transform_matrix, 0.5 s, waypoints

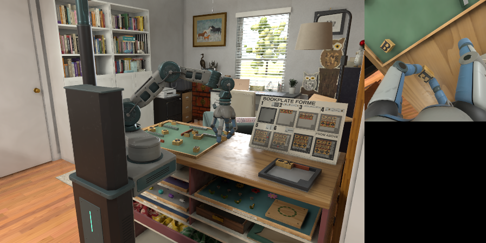R 462 -165 97, -3 0 -100, 26 -96 -1, 30, tips 0 -23 158, 105 0 151, 0 25 158, -105 0 151. Base. Camera -655 -725 500, 78 57 -26, 59 -81 -1
matrix: 0.964 0.264 -0.033 0.462 0.264 -0.964 -0.002 -0.165 -0.032 -0.007 -0.999 0.097; gripper: 0.030; thumb: 0.000 -0.023 0.158; index: 0.105 0.000 0.151; middle: 0.000 0.025 0.158; ring: -0.105 0.000 0.151
base: 0.000 0.000 0.000

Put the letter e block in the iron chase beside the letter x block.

matrix: 0.830 -0.557 -0.029 0.452 -0.557 -0.831 0.014 -0.325 -0.032 0.004 -0.999 0.096; gripper: 0.015; thumb: 0.000 -0.018 0.156; middle: 0.000 0.017 0.155
